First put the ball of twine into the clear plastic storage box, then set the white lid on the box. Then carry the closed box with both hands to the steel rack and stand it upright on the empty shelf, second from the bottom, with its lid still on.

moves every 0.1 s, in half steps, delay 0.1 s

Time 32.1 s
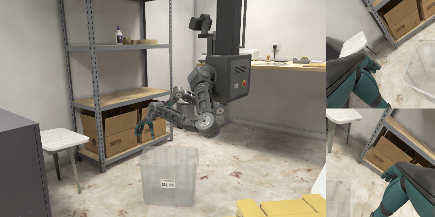C514 R501633712501600500424501565096t515488623i521606624m504606625r487607622e600619722 L468636622500600500576500435096t515512623i521394624m504394625r487393622e548595539

hold
R500490504499500502500
R500474509499502506500
R500450518497504512500
R500428524497506516500
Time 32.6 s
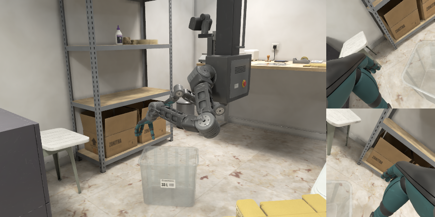C514 R501629713497600499425499566096t515488623i521606624m504606625r487607622e600619723 L468636622500600500576500435096t515512623i521394624m504394625r487393622e548595539

R501412531494508522500e493484534
R501400536492510525500e492468567
R504394542494510526500e492454587
R506394543494510526500e492458572
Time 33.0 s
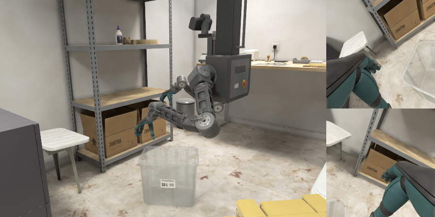C514 R501609720481598495430490571096t515488623i521606624m504606625r487607622e599616730 L468636621500600500576500435096t515512623i521394624m504394625r487393622e548595539

R508396544492508525500e494472541
R511398543491508524500e492482521
R512398544491510524500e489484515
R515400547492510525500e487484514
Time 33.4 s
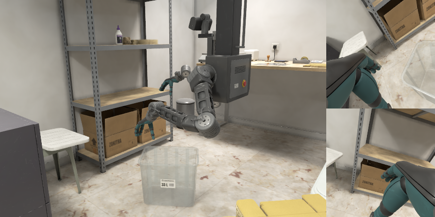C514 R502586729462592491438482576096t515488623i521606624m504606625r487607622e597609741 L468636622500600500576500435096t515512623i521394624m504394625r487393622e548595539

R517400548492510525500e486482515
R520400547491510524500
R521400548490508526500e492468531
R525400545492508527500e498462541
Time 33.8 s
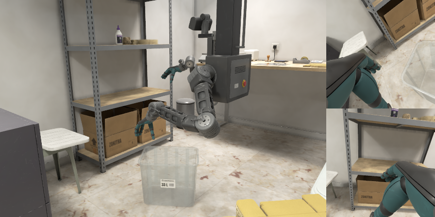C514 R505563740445583488447477582096t515488623i521606624m504606625r487607622e594605744 L468636622500600500576500435096t515512623i521394624m504394625r487393622e548595539

R529400545492508525500e493466532
R532402544490506526500e485474517
R535404543490506526500e482476514
R537406542490506526500e481474513
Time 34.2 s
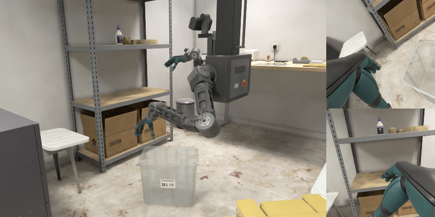C514 R510541750429569485457474586096t515488623i521606624m504606625r487607622e592598751 L468636622500600500576500435096t515512623i521394624m504394625r487393622e548595539

R543406540489506528500e481474511
R547406540489504528500e489468519
R551408538489502528500e508462535
R553410537489502528500e509462533
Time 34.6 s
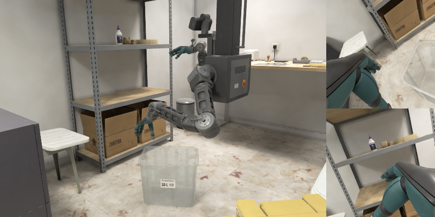C514 R519520758416552483465474590096t515488623i521606624m504606625r487607622e588591754 L468636622499600500576500435096t515512623i521394624m504394625r487393622e548595539

R558412537489500528500
R561414534489500528500
R560416531490500526500
R563414530491500523500
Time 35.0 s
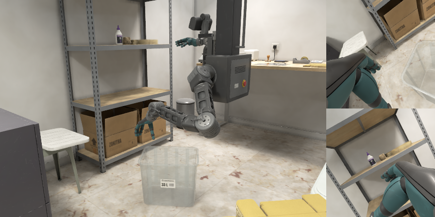C514 R532500766408532479471475592096t515488623i521606624m504606625r487607622e588583760 L468636622500600500576500435096t515512623i521394624m504394625r487393622e548595539

R556424527494500517500
R545440522497500512500
R527464513497500507500
R511486505
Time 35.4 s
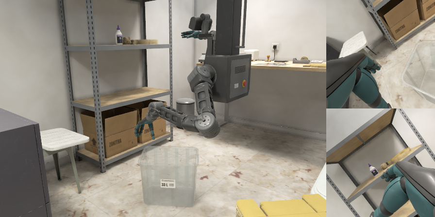C514 R543484771405520478473476593096t515488623i521606624m504606625r487607622e586573764 L468636622500600500576500435096t515512623i521394624m504394625r487393622e548595539

hold
hold
hold
B503500501
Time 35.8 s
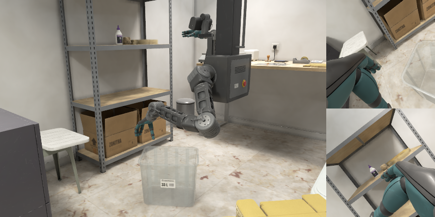C514 R543483772405519478473476593096t515488623i521606624m504606625r487607622e586571764 L468636622500600500576500435096t515512623i521394624m504394625r487393622e548595539

B509500504
B519500508
B529500511
B538499515
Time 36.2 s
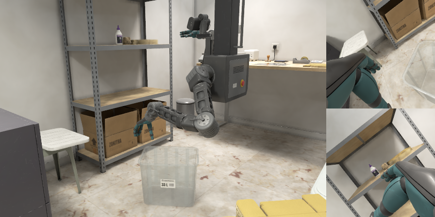C514 R537484774405520476472476593096t515488623i521606624m504606625r487607622e582571767 L465636622500600500577500436096t515512623i521394624m504394625r487393622e546595541

B545498518
B552498521
B558497523
R497498501 B563496525
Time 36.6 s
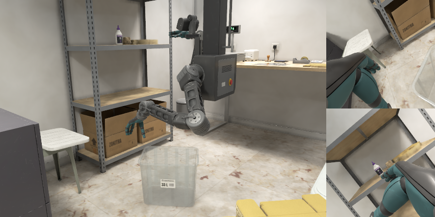C514 R511484786407520470466476591096t515488623i521606624m504606625r487607622e554571783 L449636630500600500581500442096t515512623i521394624m504394625r487393622e535595555

B566494527
B568492527
B568491527
B567490527
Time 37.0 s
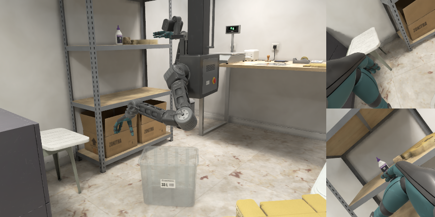C514 R483483799409520463459476588096t515488623i521606624m504606625r487607622e530571796 L431636639499600500585500448096t515512623i521394624m504394625r487393622e525595568

B565489527
B561489525
B556488523
B550488520
